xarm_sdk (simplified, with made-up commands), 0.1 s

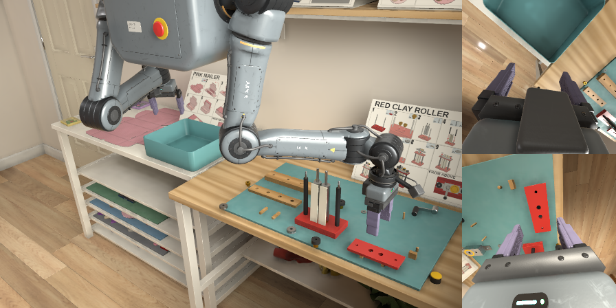R 205 -471 123, 0 0 -100, -100 -1 0, 70. L 255 382 267, 23 12 -97, 49 -87 2, 94. Base. Camera -712 -811 783, 66 61 -43, 65 -76 -7
right.set_servo_cartesian([205.1, -470.9, 123.1, -179.9, 0.2, -89.3])
right.set_gripper_position(630)
left.set_servo_cartesian([255.3, 382.3, 266.6, 179.1, -15.2, 29.8])
left.set_gripper_position(850)
base.move(0.0, 0.0, 0.0)

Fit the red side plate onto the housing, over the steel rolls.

right.set_servo_cartesian([205.0, -472.1, 122.5, -180.1, -0.2, -89.3])
left.set_servo_cartesian([255.3, 382.2, 266.7, 179.1, -15.2, 29.8])
base.move(0.0, 0.1, 0.0)
